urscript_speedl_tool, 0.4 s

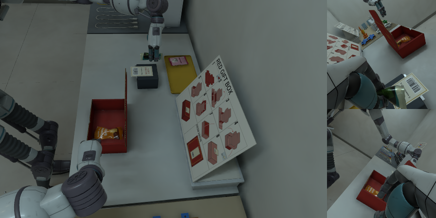R -176 759 373, -3 97 26, -8 -26 96, 32, tips 21 32 153, 30 84 154, 6 84 154. L 7 798 986, 0 100 1, -9 -1 100, 0, tips 21 -43 154, 30 -63 155, 6 -62 155. Base. Camera 953, 6 77 63, 100 -8 0

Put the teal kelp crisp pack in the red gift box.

speedl(in_tool([0.000, 0.000, 0.000, 0.00, 0.00, 0.00]), a=5) # right
rq_move(186) # right
set_thumb([0.000, 0.000, 0.000]) # right
set_index([0.000, 0.000, 0.000]) # right
set_middle([0.000, 0.000, 0.000]) # right
speedl(in_tool([0.236, -0.036, 0.001, 0.00, 0.00, 0.00]), a=5) # left
rq_move(254) # left
set_thumb([0.000, 0.000, 0.000]) # left
set_index([0.000, 0.000, 0.000]) # left
set_middle([0.000, 0.000, 0.000]) # left
set_base([0.000, 0.000, 0.000])
